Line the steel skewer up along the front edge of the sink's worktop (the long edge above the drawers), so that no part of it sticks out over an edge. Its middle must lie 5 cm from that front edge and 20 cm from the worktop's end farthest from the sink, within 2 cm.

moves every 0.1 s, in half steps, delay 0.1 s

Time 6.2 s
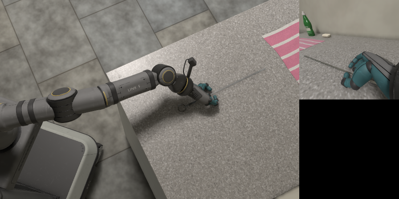C573 R553793345562570536549500413009t515524590i515555591m505536562e436751324

R500514502
R498514502
R500498502
R500498502
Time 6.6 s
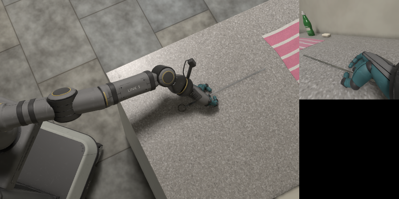C573 R553794345563569536549500413009t515524590i515555591m505536562e436752324

hold
Ri500501501m500500501
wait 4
R498502500
hold
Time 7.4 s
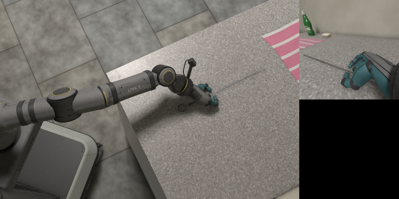C573 R553794346562570536549500413010t514524590i515555592m505536563e436752324

Ri499500500
R500500502
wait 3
Rt500505500i500495500
hold
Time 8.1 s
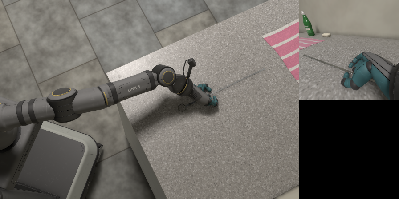C573 R553794345562570536549500413010t514524590i514555592m505536563e436752324

Ri501495500
Ri501495500
R500502500i501495500
R502502500t500501500i501495500
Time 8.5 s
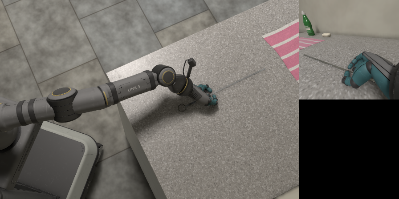C573 R553794346562570536549500413002t515528590i515550592m505536563e436752324

R502502500t500502500i500495500
Rt499503500i500495500
R502502502t499504500
Rt500500499i500499499
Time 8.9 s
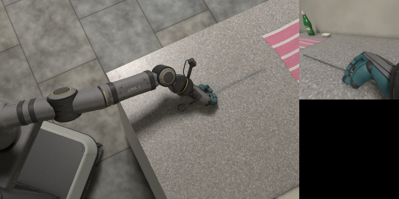C573 R553794345562569536549500413000t515530591i516544592m505536563e436753324

Rt500501499i500498498m500500498
hold
Rm500500497
hold
